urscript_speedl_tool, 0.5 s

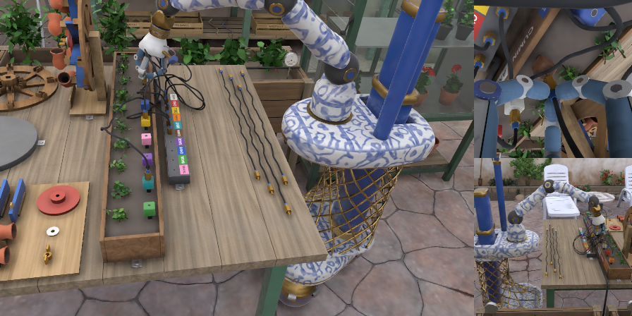R -243 655 1187, -32 94 -10, -89 -33 -30, 9, tips 0 -13 133, 10 6 133, -11 6 133. Base. Camera 805, 6 63 77, 100 -9 0

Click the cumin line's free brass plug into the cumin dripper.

speedl(in_tool([0.042, -0.041, -0.025, 0.04, 0.03, 0.01]), a=5)
rq_move(255)
set_thumb([0.000, 0.000, 0.000])
set_index([0.000, 0.000, 0.000])
set_middle([0.002, -0.002, -0.003])
set_base([0.000, 0.000, 0.000])
